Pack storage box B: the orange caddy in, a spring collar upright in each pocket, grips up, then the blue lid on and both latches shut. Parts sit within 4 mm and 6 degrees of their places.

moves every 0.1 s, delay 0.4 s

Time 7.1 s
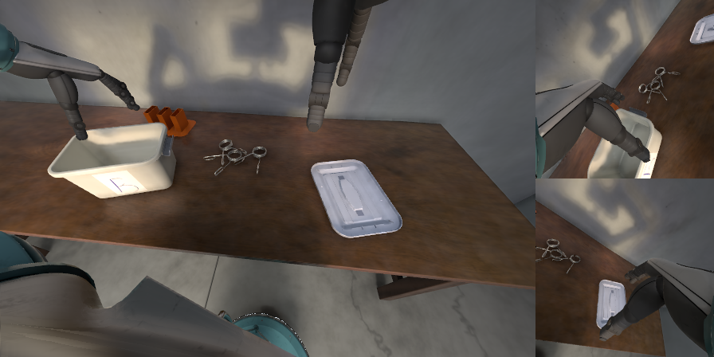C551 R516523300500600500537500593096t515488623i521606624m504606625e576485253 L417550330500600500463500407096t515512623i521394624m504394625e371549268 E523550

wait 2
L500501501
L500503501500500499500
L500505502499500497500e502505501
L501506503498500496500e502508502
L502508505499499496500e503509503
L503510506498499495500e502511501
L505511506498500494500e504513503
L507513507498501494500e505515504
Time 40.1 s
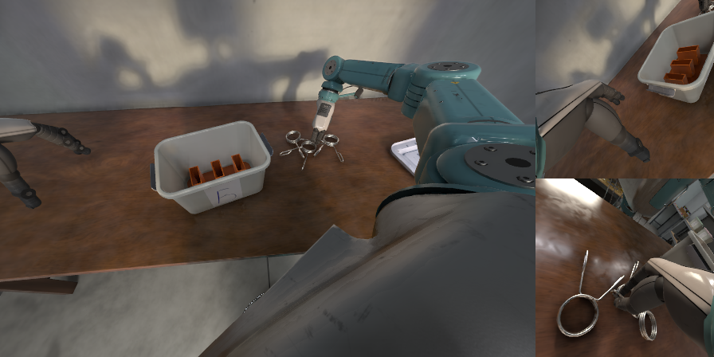C555 R545613375505600509455510411000t515539624i516555626m506543575e581545334 L405562296500600500494500400096t515512623i521394624m504394625e385542208 E460554

Rt500506498i501495498m500500497
Ri501496499m500500497
hold
R499495500m500500497
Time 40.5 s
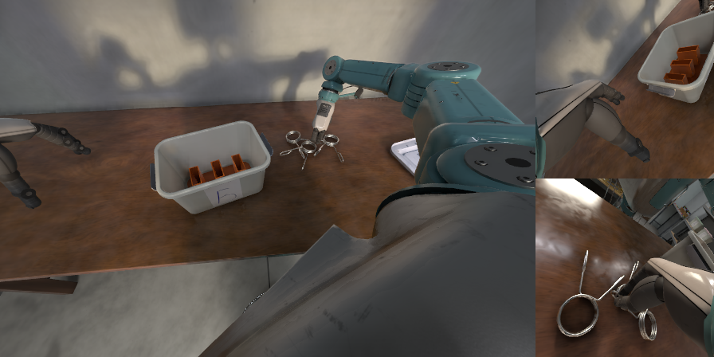C555 R545613375505600509455510411000t515539624i517551625m506544574e581545334 L405562296500600500494500400096t515512623i521394624m504394625e385542208 E460554

R498487501
R495476503
R492468504
R487464506
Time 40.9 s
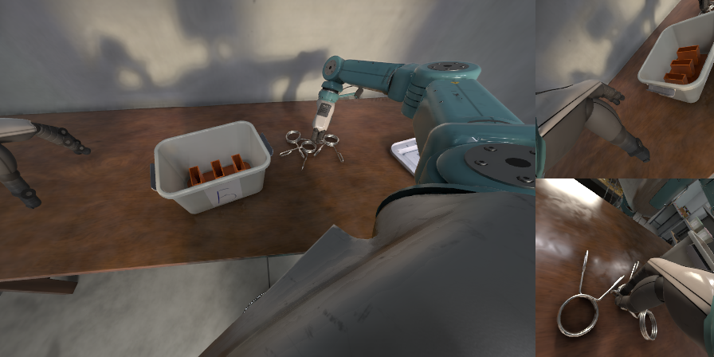C555 R545613375505600509455510411000t515540624i517552626m506544570e581545334 L405562296500600500494500400096t515512623i521394624m504394625e385542208 E460554

R483465509
R480466511
R479465511
R481462510
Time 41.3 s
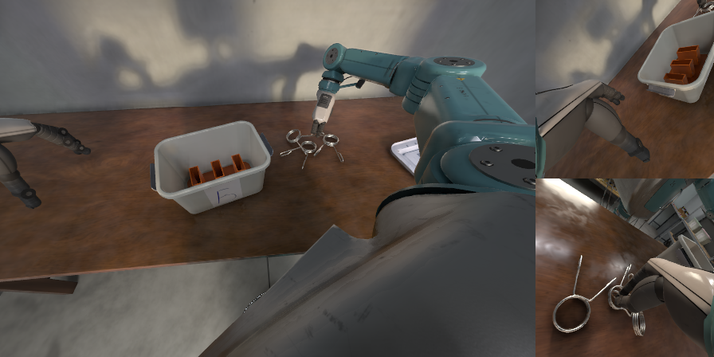C555 R543602376505599509455510411000t515540624i517551626m506544568e580542335 L405562296500600500494500400096t515512623i521394624m504394625e385542208 E460554

R485457507500502500500
R490455503500506501500i500496498
R493455500501513502500e503482499
R495457498501517502500i500496499
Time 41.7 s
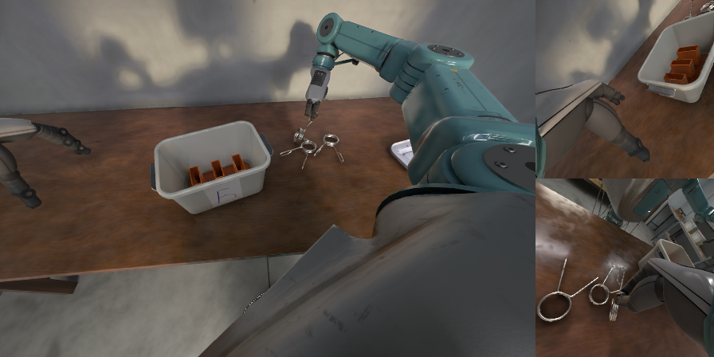C555 R534587380505600509455510411000t515541624i517550625m506544568e570538339 L405562296500600500494500400096t515512623i521394624m504394625e385542208 E460554

R496458496500519502500
R493461494500519502500
R489466492500519503500
R487473490500519503500
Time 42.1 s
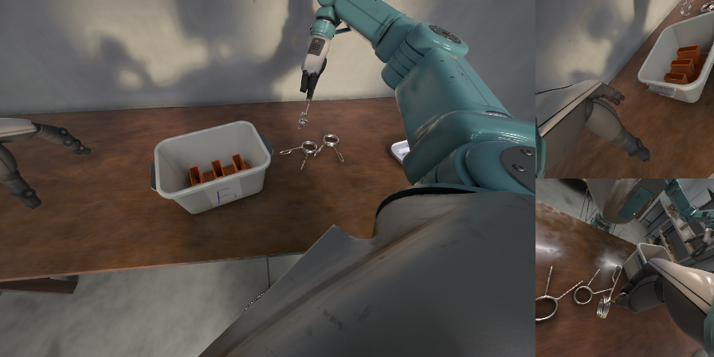C555 R530568382504600509443510418000t514541624i517550625m506544568e570531339 L405563296500600500494500400096t515512623i521394624m504394625e385542208 E460554

R487481489500519502500
R486488488500519502500
R484492488500519503500
R483495487500518503500
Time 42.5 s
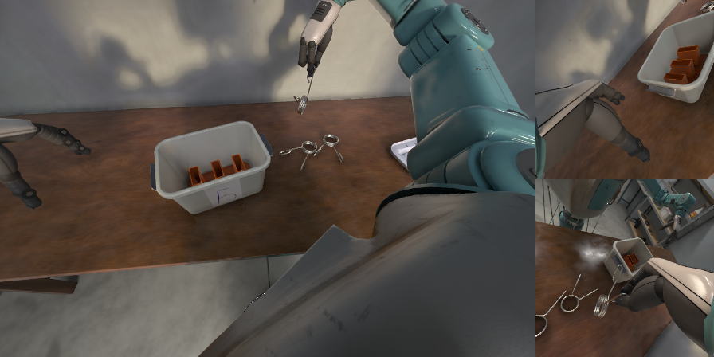C555 R526553379503600508423508437000t514541624i517550625m506544568e575528337 L405563296500600500494500400096t515512623i521394624m504394625e385542208 E460554

R481497485500518503500
R480498484500519503500
R480498483500519503500
R480499483500519503500e510497495
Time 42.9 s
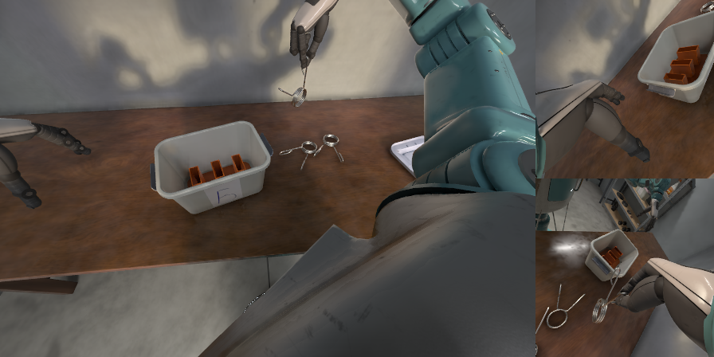C555 R520548373502600508408505461000t514541624i517550625m506544568e581529334 L405563296500600500494500400096t515512623i521394624m504394625e385542208 E460554

R479499484500519503500
R479499484500519503500
R479499483499519502500
R479499483500519502500
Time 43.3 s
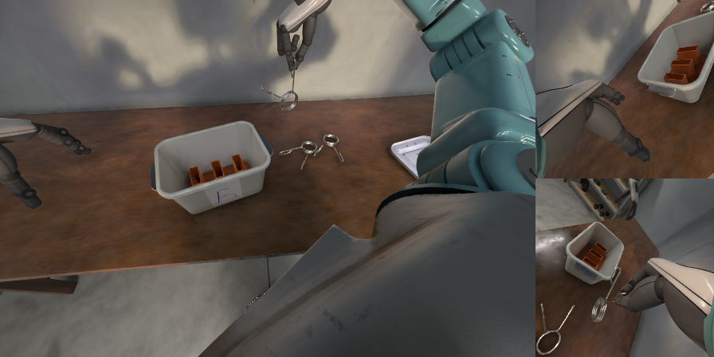C555 R512547366501600508401502487000t514541624i517550625m506544568e586529332 L405563296500600500494500400096t515512623i521394624m504394625e385542208 E460554

R479499483500519503500
R479499483500519503500
R479499484500519503500
R479499484500519503500
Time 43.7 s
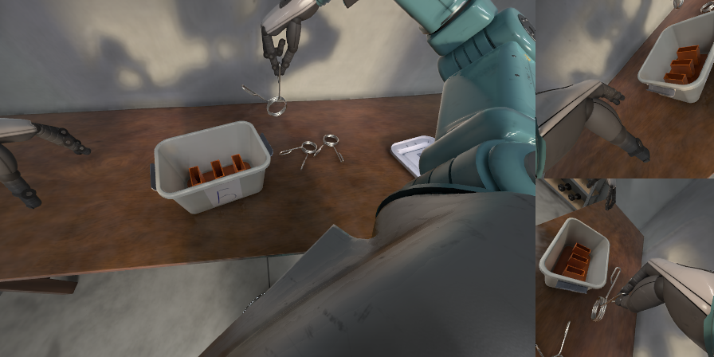C555 R503546359500600508401499515000t514541624i517550625m506544568e587529331 L405563296500600500494500400096t515512623i521394624m504394625e385542208 E460554

R480499483500519503500
R479499483500519502500
R479499483500519502500e474489510
R479499483500519503500e471487509
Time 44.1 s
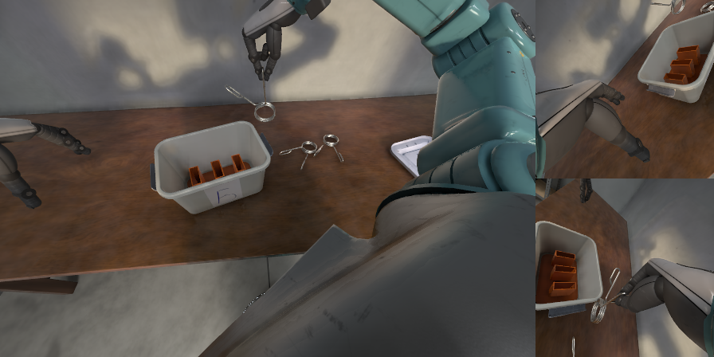C555 R494546352499600509409495542000t514541624i517550625m506544568e582527334 L405563296500600500494500400096t515512623i521394624m504394625e385542208 E460554

R479499483500519503500e468486508
R479499484500519502500
R479499484500519502500
R479500483500519502500
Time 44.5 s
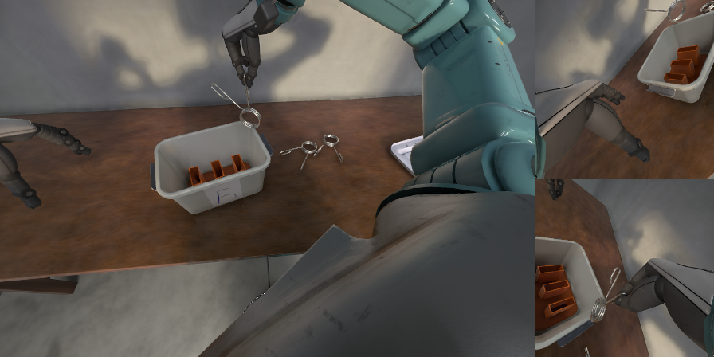C555 R485546345498600509425492565000t514541624i517550625m506544568e572523337 L405563296500600500494500400096t515512623i521394624m504394625e385542208 E460554

R479499483500519502500
R479499483500519502500e459477494
R479499483501518503500e462470489
R481498485501517503500e466470486
